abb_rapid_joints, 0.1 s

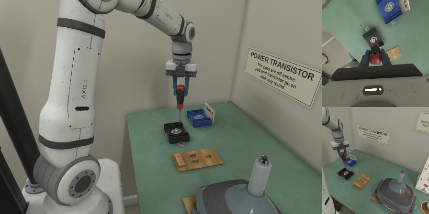R joints -39 14 101 0 65 -24, 439 301 963, 0 -1 -100, 89 -46 0, 31. Torso joints 363. Camera 189 -386 1285, 21 86 -47, 97 -24 -1
MoveAbsJ [-38.6,14.2,101.4,-0.4,64.7,-23.9], vmax, fine, tool0;
g_MoveTo 31.0;
Set_torso [363.5];

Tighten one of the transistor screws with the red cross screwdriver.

MoveAbsJ [-38.6,14.3,101.3,-0.2,65.0,-52.9], vmax, fine, tool0;
g_MoveTo 21.6;
